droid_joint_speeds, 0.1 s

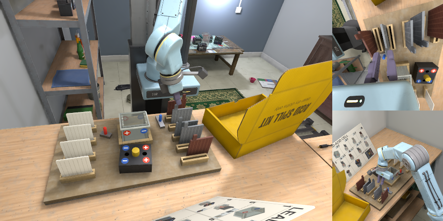R joints -1 26 -19 103 10 73 35, 530 -51 145, 0 32 -95, 100 1 0, 17. Torso joints 484. Camera 1003 -245 513, -74 24 -63, 25 97 8

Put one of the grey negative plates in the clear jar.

[0.02, 0.06, 0.02, 0.12, 0.13, -0.18, -0.05, 0.77, 0.000]
